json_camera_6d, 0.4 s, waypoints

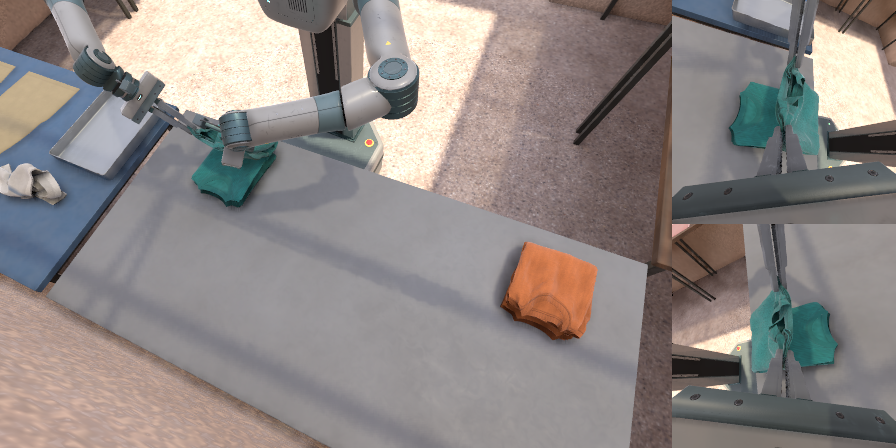R -430 -283 1028, 60 38 70, -61 79 10, 7. L -288 -211 989, -31 -4 95, 19 -98 2, 7. Base. Camera 979, -6 -40 -91
{"right": {"position": [-0.430, -0.283, 1.028], "rotation": [0.518, 0.482, -0.707, -0.606, 0.790, 0.095], "gripper": 0.007}, "left": {"position": [-0.288, -0.211, 0.989], "rotation": [-0.932, -0.182, -0.313, 0.186, -0.982, 0.015], "gripper": 0.007}, "base": [0.000, 0.000, 0.000]}

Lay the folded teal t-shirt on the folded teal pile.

{"right": {"position": [-0.451, -0.205, 1.069], "rotation": [0.413, 0.745, -0.524, -0.676, 0.636, 0.372], "gripper": 0.006}, "left": {"position": [-0.309, -0.138, 1.032], "rotation": [-0.985, 0.097, -0.141, -0.073, -0.983, -0.168], "gripper": 0.007}, "base": [0.000, 0.000, 0.000]}
